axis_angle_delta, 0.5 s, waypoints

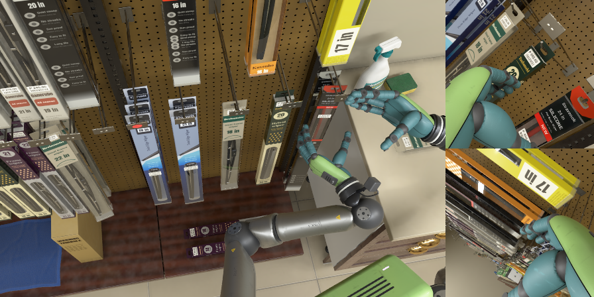R 419 -119 1485, -23 96 17, 97 21 10, 96, tips 15 -12 123, 21 106 124, 4 106 125, -13 107 122, -28 104 102. L 518 -116 1246, 94 -35 -6, -35 -94 0, 92, tips 15 7 124, 21 -101 125, 4 -100 125, -13 -101 122, -28 -99 105. Camera 55 270 2260, 42 -11 -90, -21 -98 2

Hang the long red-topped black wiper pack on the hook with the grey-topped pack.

right position: 0.0 0.0 0.0
left position: -3.9 8.5 0.0; gripper: 9.6; thumb: 0.0 0.5 -0.2; index: 0.0 -0.4 -0.1; middle: 0.0 -0.6 0.0; ring: 0.0 -0.6 0.0; little: 0.0 -0.6 -0.3
